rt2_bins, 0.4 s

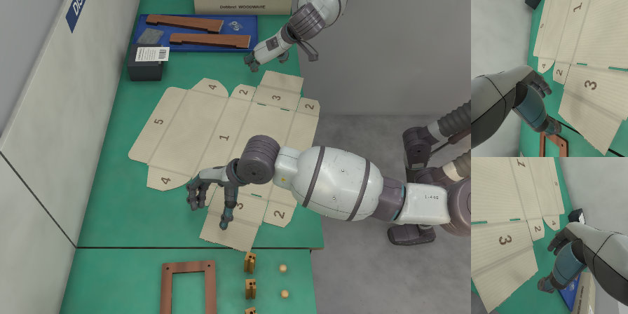R 746 -135 875, -3 -52 -86, 97 19 -15, 75, tips 21 5 153, 30 101 154, 6 100 155. L 921 443 873, 24 45 -86, -70 69 17, 75, tips 21 -5 154, 30 -100 155, 6 -102 155. Base. Camera 850 945 1790, 0 -59 -80, -100 0 0

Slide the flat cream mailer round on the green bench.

0 128 128 128 128 128 128 132 129 138 127 128 121 127 128 125 127 128 129 128 129 127 127 125 128 122 128 128 135 128 128 131 128 128 128 128
